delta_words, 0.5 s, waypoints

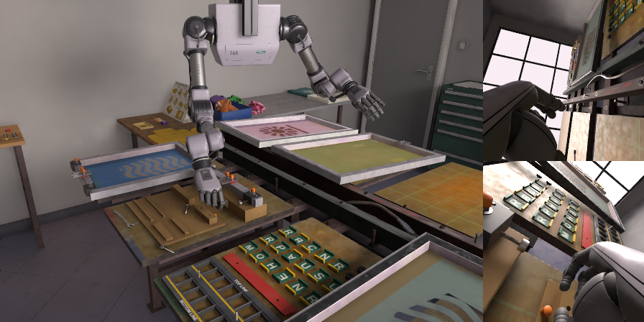R -96 618 1145, 1 100 0, 43 0 -90, 10, tips 15 29 108, 22 65 110, 5 43 74, -11 40 66, -27 37 59. L 515 386 1465, 62 74 -28, 13 26 96, 96, tips 15 12 123, 26 -105 124, 5 -106 125, -16 -106 122, -40 -102 103. Base. Camera 668, 0 36 93, 100 0 0

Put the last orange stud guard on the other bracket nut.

R down 35 near 1 tipaway 0 open 1t500500500i500500501m500500500r500500500l500500500 L right 0 B500500500
